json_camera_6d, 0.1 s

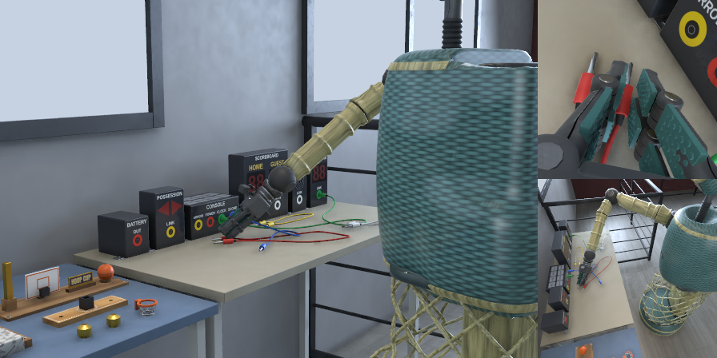R -125 161 2137, -72 69 -6, -22 -14 96, 14. Base. Camera 515, 0 -99 -15
{"arm": {"position": [-0.125, 0.161, 2.137], "rotation": [-0.655, -0.711, -0.256, -0.220, -0.144, 0.965], "gripper": 0.014}, "base": [0.000, 0.000, 0.000]}

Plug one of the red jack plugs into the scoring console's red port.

{"arm": {"position": [-0.125, 0.149, 2.136], "rotation": [-0.658, -0.713, -0.244, -0.203, -0.145, 0.968], "gripper": 0.000}, "base": [0.000, 0.000, 0.000]}
